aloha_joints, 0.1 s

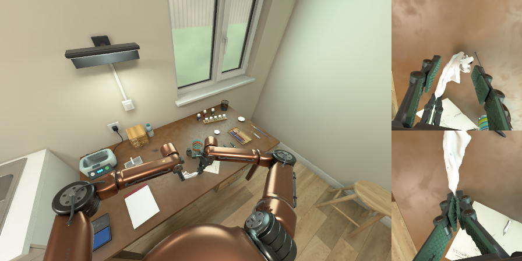R joints 34 74 -35 125 82 -78 -34, 500 -307 788, 2 25 -97, 100 -8 0, 1. L joints 97 18 -85 91 91 -70 -3, 535 -178 827, -1 -14 -99, 100 -9 0, 60. Torso joints 322. Camera 135 -44 1626, 61 -38 -70, -53 -85 0
[1.692, 0.312, -1.484, 1.594, 1.584, -1.218, -0.049, 0.43, 0.592, 1.293, -0.617, 2.176, 1.440, -1.364, -0.587, 0.01, 0.322]

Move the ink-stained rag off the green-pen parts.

[1.690, 0.309, -1.481, 1.581, 1.592, -1.222, -0.105, 0.29, 0.592, 1.293, -0.617, 2.176, 1.440, -1.364, -0.587, 0.01, 0.322]
